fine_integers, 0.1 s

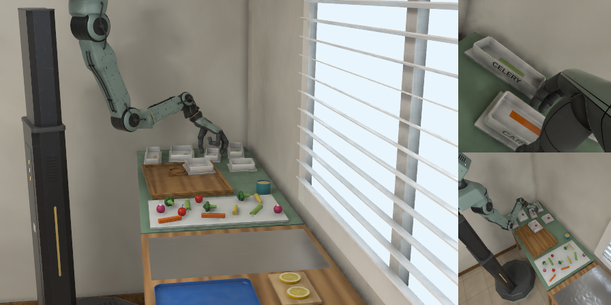R 651 162 41, 0 0 -100, 89 -46 0, 71, tips 20 11 149, 30 101 150, 8 101 150, -13 48 79. Base. Camera -500 -2372 743, 43 87 -25, 90 -44 0
65093,16213,4118,26784,16382,-31,7121,1968,1065,14881,3029,10092,14992,781,10101,14978,-1312,4840,7937,0,0,0

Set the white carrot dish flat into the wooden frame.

65141,16262,3593,26780,16382,21,6352,1968,1451,14881,3029,9589,14992,781,9599,14979,-1352,4848,7904,0,0,0
